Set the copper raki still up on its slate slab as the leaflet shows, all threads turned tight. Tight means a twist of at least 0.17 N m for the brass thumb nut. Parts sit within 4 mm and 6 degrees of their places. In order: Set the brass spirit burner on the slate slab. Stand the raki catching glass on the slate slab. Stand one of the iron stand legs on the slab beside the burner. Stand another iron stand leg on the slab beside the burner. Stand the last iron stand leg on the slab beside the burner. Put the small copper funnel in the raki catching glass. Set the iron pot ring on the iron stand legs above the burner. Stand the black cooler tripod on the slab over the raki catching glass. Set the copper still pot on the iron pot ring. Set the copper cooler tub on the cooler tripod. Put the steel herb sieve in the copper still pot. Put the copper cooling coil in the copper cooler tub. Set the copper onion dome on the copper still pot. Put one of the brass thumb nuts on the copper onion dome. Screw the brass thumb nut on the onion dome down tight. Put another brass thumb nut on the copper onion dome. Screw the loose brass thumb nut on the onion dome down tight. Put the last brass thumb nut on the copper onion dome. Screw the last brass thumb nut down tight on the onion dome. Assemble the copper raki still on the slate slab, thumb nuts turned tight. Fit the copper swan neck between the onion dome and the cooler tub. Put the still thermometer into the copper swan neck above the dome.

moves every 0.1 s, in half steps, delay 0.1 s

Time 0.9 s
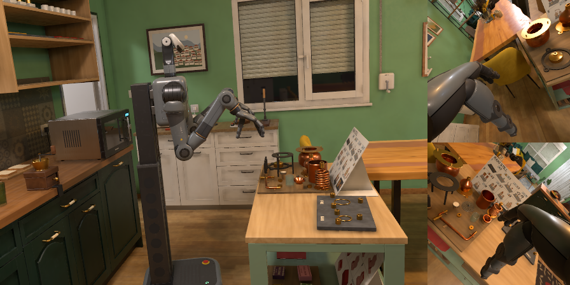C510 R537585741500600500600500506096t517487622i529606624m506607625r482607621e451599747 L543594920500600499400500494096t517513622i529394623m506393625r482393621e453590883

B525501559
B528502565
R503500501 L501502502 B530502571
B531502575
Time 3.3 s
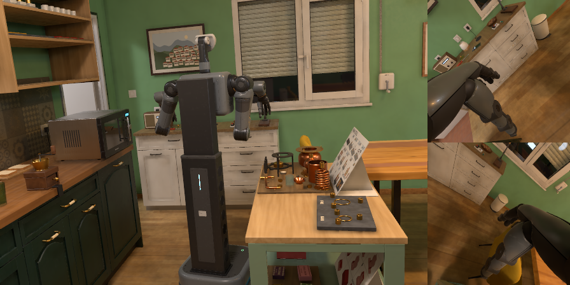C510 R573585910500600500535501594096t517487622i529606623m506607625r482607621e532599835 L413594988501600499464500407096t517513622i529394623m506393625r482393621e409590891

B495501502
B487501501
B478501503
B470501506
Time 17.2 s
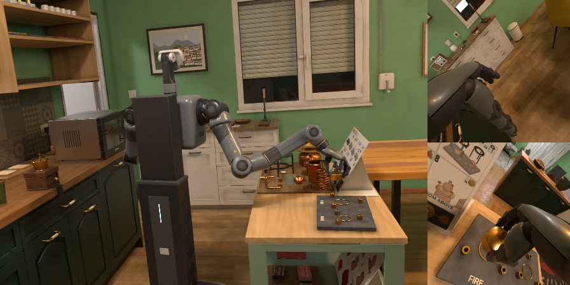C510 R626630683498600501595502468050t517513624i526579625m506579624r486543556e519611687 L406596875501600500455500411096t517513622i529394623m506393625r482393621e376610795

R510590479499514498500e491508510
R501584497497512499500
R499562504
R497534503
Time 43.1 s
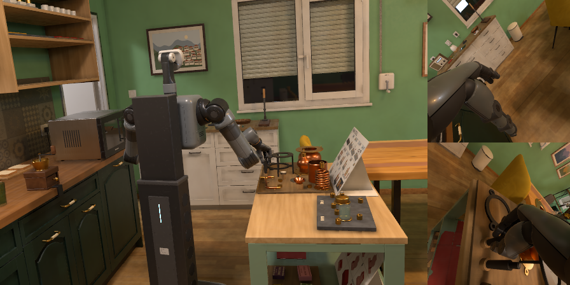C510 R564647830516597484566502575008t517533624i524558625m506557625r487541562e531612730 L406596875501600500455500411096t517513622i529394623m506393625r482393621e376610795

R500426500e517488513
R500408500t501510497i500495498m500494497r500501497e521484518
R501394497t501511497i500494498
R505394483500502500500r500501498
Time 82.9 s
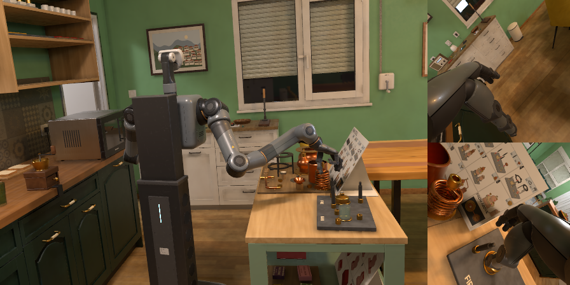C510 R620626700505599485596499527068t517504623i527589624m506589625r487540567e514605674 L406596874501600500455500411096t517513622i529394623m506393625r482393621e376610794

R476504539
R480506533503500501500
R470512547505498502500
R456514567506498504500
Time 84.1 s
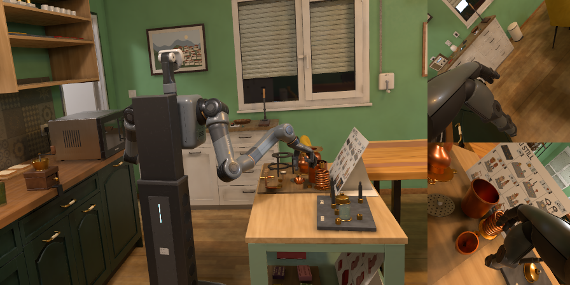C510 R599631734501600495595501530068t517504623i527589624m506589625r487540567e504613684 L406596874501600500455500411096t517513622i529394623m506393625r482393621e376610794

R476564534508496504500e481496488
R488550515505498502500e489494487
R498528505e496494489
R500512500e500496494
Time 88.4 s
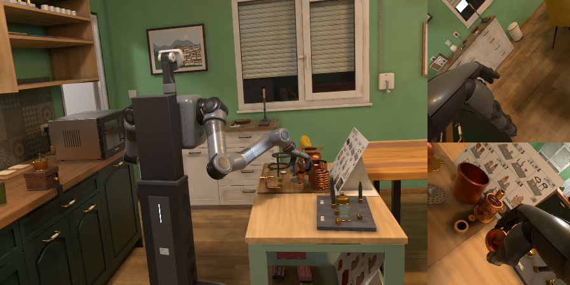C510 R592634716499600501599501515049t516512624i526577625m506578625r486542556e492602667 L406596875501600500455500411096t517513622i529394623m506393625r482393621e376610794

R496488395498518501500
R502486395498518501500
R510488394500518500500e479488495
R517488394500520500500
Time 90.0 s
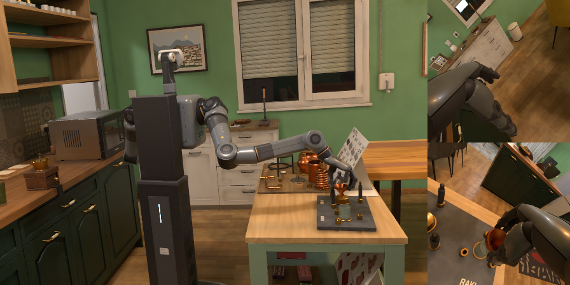C510 R615626632499600502592501461049t516512624i526577625m506578625r486542556e505590656 L406596875501600500455500411096t517513622i529394623m506393625r482393621e376610794

R500530500
R499510503500502500500
R499500503
hold
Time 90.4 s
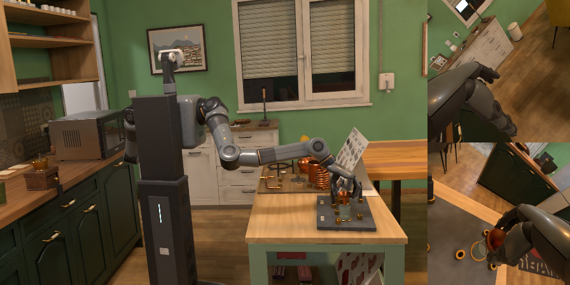C510 R616633630499600501591501458049t516512624i526577625m506578625r486542556e506591658 L406596875501600500455500411096t517513622i529394623m506393625r482393621e376610794

hold
hold
hold
R500510500t502511499r500501500
R499522498497500499500
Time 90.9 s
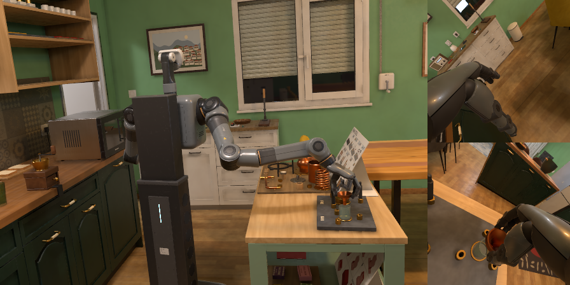C510 R616633630499600501590501457049t516512624i526577625m506578625r486542556e506592658 L406596875501600500455500411096t517513622i529394623m506393625r482393621e376610794

R499530498
R500534500
R501532502
R501528502
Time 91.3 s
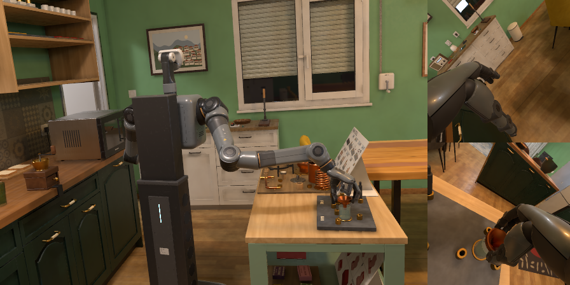C510 R616639630500600500590500457049t517512624i526577625m506578625r486543556e506593659 L406596875501600500455500411096t517513622i529394623m506393625r482393621e376610794

R500522500
R500518500
hold
hold
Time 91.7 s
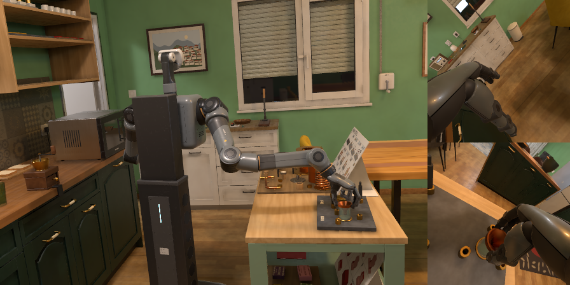C510 R616644630500600500590500457049t517512624i526577625m506577625r486543556e506595661 L406596875501600500455500411096t517513622i529394623m506393625r482393621e376610794

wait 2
Rt500506500i500497500m500497500
Rt500501500i500500501m500499500
Rt500499500i500501500m500501500
Rt500498500i500502500m500502500
Rt500498500i500502499m500502500
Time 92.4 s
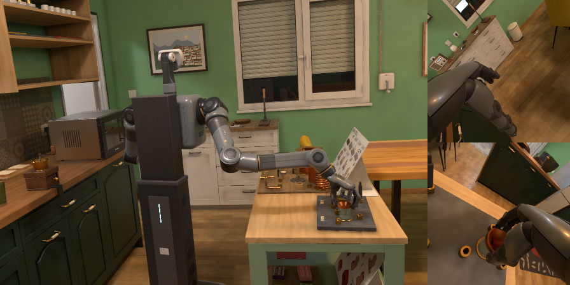C510 R616644630500600500590500457051t517511624i526578625m506579625r486543556e506595661 L406596875501600500455500411096t517513622i529394623m506393625r482393621e376610794

Rt500497500i500503500m500503500
R500500500t500493500i501509500m500509500r500498504
Rt500496500m500508500r500497506
Rr500497507
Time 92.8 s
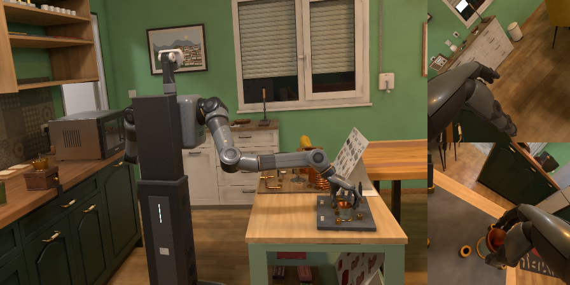C510 R616644630500600500590500457062t517506624i527584625m506585625r487542558e506595661 L406596875501600500455500411096t517513622i529394623m506393625r482393621e376610794

Rr500499506
Rr500500504
Rr500500503
hold
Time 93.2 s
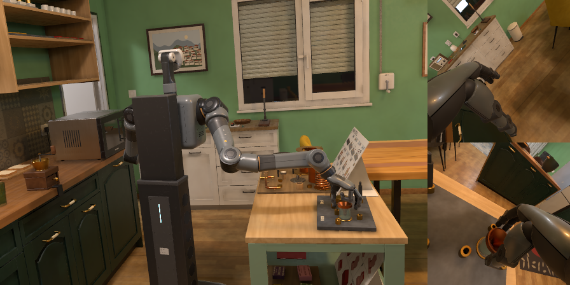C510 R616644630500600500590500457066t517505624i527588625m506588625r487540566e506595661 L406596875501600500455500411096t517513622i529394623m506393625r482393621e376610794

Rr500500501
R500488500
R500472500
R500446500
R500416500500498500500
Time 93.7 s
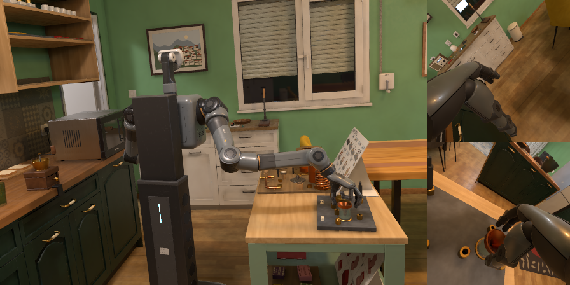C510 R616642630500600500590500457066t517505624i527588625m506588625r487540567e506594660 L406596875501600500455500411096t517513622i529394623m506393625r482393621e376610794

R500398500
R500392500
R500390500
R500392500e518472485
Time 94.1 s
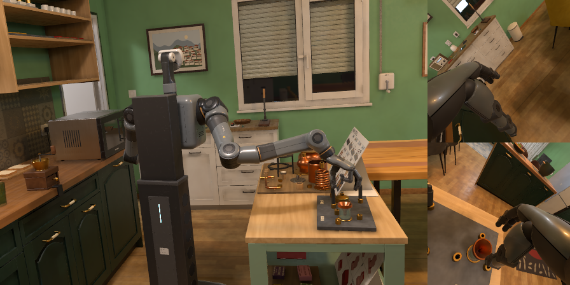C510 R616621630500600500591500458066t517505624i527588625m506588625r487540567e506588655 L406596875501600500455500411096t517513622i529394623m506393625r482393621e376610794

R500404500e524484496
R501426502e522486496
R500452500
R500478500
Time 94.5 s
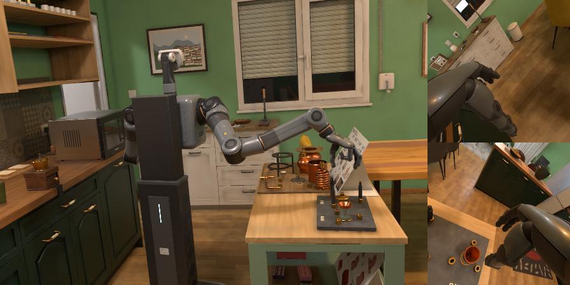C510 R616601630500600500591500458066t517505624i527588625m506588625r487540567e510584653 L406596875501600500455500411096t517513622i529394623m506393625r482393621e376610794

hold
hold
hold
B505500503
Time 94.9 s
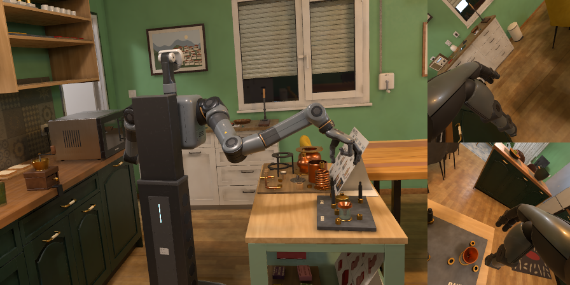C510 R616598630500600500591500458066t517505624i527588625m506588625r487540567e511582653 L406596875501600500455500411096t517513622i529394623m506393625r482393621e376610794

B513500507
R501500502 B523500513
R503498508500500500500 B531501519
B540501524
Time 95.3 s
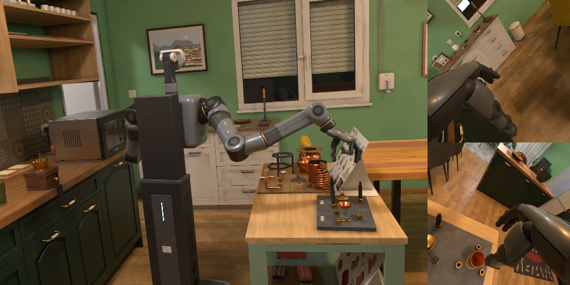C510 R621599640500600501592500460066t517505624i527588625m506588625r487540567e514582658 L405595879501600500457500410096t517513622i529394623m506393625r482393621e377610798

L499502504 B548501528
R499500504 B554501529
L499502503 B559502534
R501500504 B564502537
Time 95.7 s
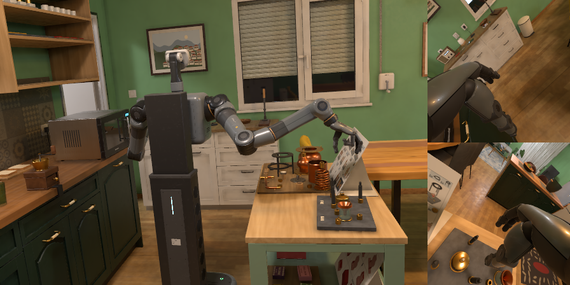C510 R634599676500600501595501468066t517505624i527588625m506588625r487540567e525583683 L399595896501600500464500407096t517513622i529394623m506393625r482393621e377610812

B568503538
B569503538
B570503538
R498498501 B569502537
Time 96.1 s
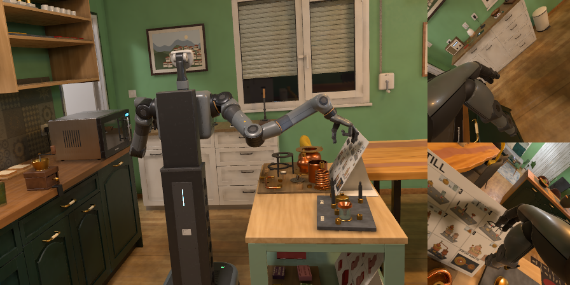C510 R647599721499600501598501478066t517505624i527588625m506588625r487540567e539583721 L389596916501600500474500403096t517513622i529394623m506393625r482393621e377610831

B567502536
B564502536
B560502534
B554502530
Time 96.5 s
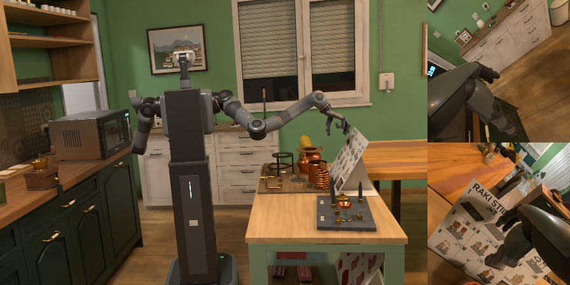C510 R655599778499600500600501490066t517505624i527588625m506588625r487540567e547583760 L375596939501600500487500401096t517513622i529394623m506393625r482393621e374610851

B547502526
R500500494 B540501521
B532501515
R499500492 L503498497 B523501511
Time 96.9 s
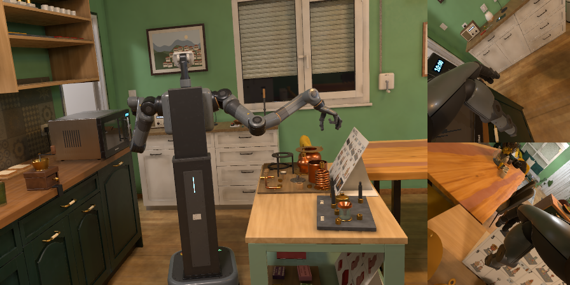C510 R657598813500600500600500498066t517505624i527588625m506588625r487540567e551583789 L365596952501600500494500400096t517513622i529394623m506393625r482393621e371610865

B513501508
R500500494 L501496496 B505500501
B505500493
B511500481
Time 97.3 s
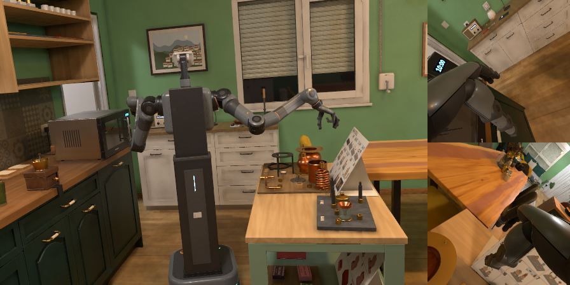C510 R656598821500600500600500499066t517505624i527588625m506588625r487540567e551583797 L363596956501600500496500400096t517513622i529394623m506393625r482393621e370610870

B520500468
R500500506 L502506510 B527499455
B534499445
R499500498 L504502505 B539498436
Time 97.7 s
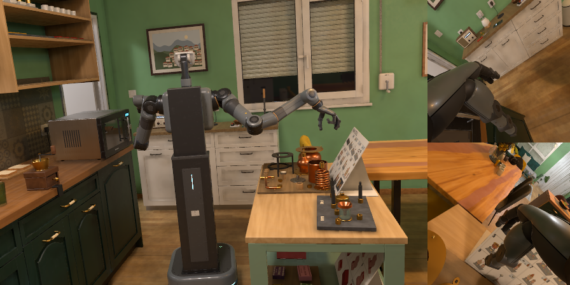C510 R655598812500600501600500492066t517505624i527588625m506588625r487540567e548583797 L373596969501600500488500401096t517513622i529394623m506393625r482393621e373610884

B543497429
B546497422
R502502499 B549496420
B550496419
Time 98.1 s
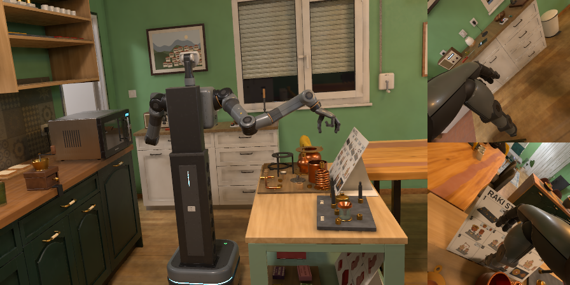C510 R647598788500600501595500469066t517505624i527588625m506588625r487540567e541583798 L409596999501600500466500406096t517513622i529394623m506393625r482393621e386610918

B550496419
B549496423
B546496427
R502500499 B542496433
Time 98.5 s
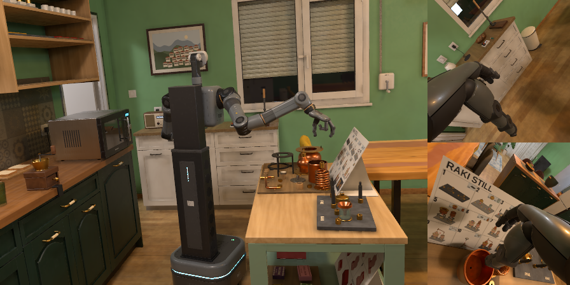C510 R635598768500600501587500450066t517505624i527588625m506588625r487540567e532583800 L447596999501600499447500415096t517513622i529394623m506393625r482393621e410610953

B537497443
R500500500 B531498454
L497498497 B525498464
L495498498 B518499473
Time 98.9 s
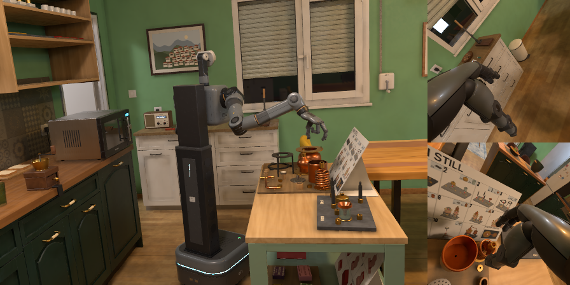C510 R621598752500600501575500434066t517505624i527588625m506588625r487540567e526582803 L488596999500600499431500427096t517513622i529394623m506393625r482393621e434610976

R499500498 B511499485
R500500500 L493498498 B503499494
R500500500 B498499493
B496499483
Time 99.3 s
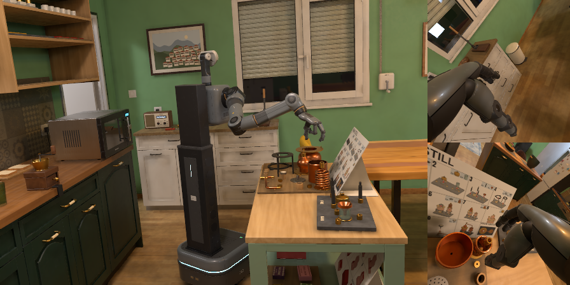C510 R618599750500600500573500431066t517505624i527588625m506588625r487540567e525583805 L496596999500600499429500430096t517513622i529394623m506393625r482393621e442610982

B495499470
R499500496 L506500498 B493499460
B492499452
R497500497 B490500445
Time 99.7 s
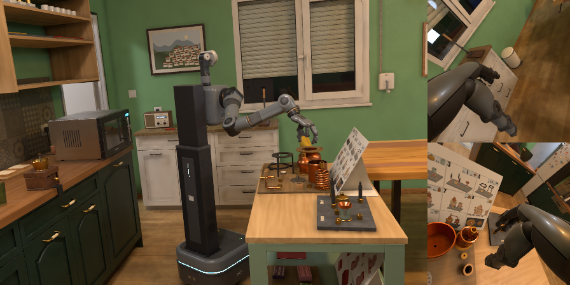C510 R603598736500600500567500425066t517505624i527588625m506588625r487540567e517582800 L507596999500600499423500436096t517513622i529394623m506393625r482393621e447610983

B488500437
B487500431
R497500499 L500498500 B486500425
B485500420
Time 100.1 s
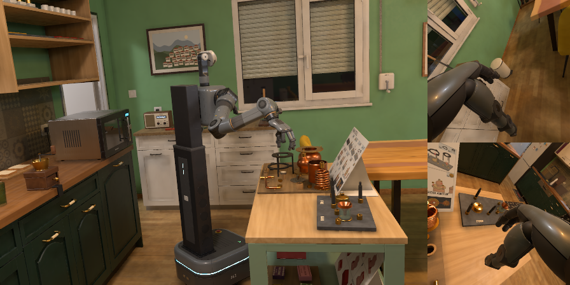C510 R574598716500600501554500416066t517505624i527588625m506588625r487540567e498582791 L527596999500600499414500449096t517513622i529394623m506393625r482393621e459610983

R498500501 L502500499 B485500415
B484501412
B484501411
B484501412
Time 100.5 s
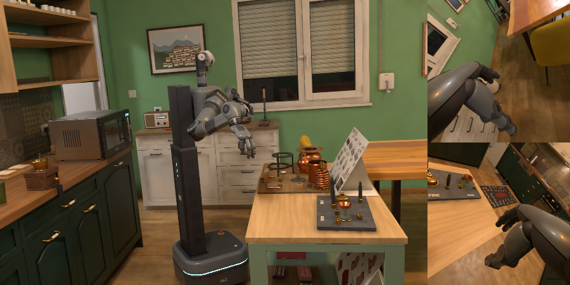C510 R519599692500600501531501405066t517505624i527588625m506588625r487540567e469583785 L557596999500600499404500473096t517513622i529394623m506393625r482393621e476610981

B484501413
B484501417
B485501421
B486501426
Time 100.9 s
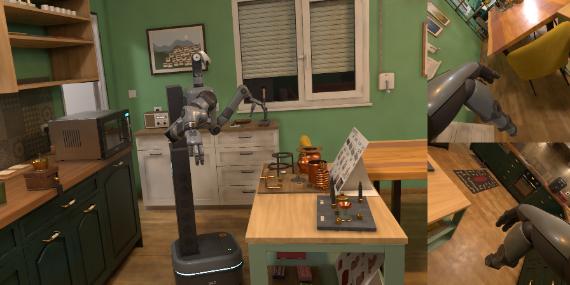C510 R465599683500600501507501400066t517505624i527588625m506588625r487540567e438583786 L579596985500600499400500497096t517513622i529394623m506393625r482393621e492610974

B487501432
B489500440
L499502503 B490500449
R504498501 B492500458
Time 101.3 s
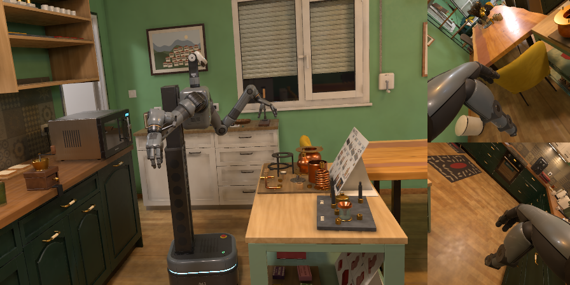C510 R422599686501600501488501401066t517505624i527588625m506588625r487540567e414583792 L590596961500600499401500515096t517513622i529394623m506393625r482393621e504610966

B493500467
L501500502 B495500477
R504500499 B497500488
L501500504
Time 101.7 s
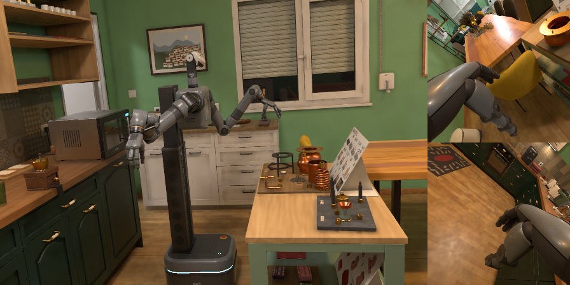C510 R403598689501600500479501402066t517505624i527588625m506588625r487540567e402583797 L594596949500600499403500524096t517513622i529394623m506393625r482393621e509610961

hold
hold
hold
R500500500
